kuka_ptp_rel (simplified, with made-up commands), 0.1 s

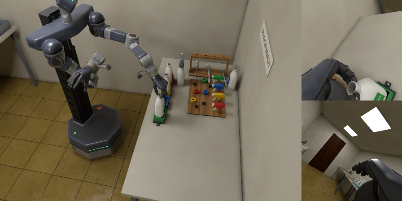R joints -44 39 27 116 -111 -87 32, 382 -338 388, 6 -76 -65, 6 -64 76, 96, tips 15 -12 123, 21 106 124, 4 106 125, -13 107 122, -28 104 102. L joints -4 87 -75 32 58 -62 30, 725 -17 221, 1 0 -100, -99 17 -1, 21, tips 15 -28 124, 23 -64 125, 7 -64 125, -10 -42 56, -22 -41 51. Torso joints 538. Base. Camera 1277 -1037 1331, -37 60 -71, 87 50 -3

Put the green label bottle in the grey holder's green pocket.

L: PTP_REL {A1 0.03, A2 -0.75, A3 -0.09, A4 0.01, A5 -0.40, A6 0.67, A7 0.20}
L: GRIP(5.6)
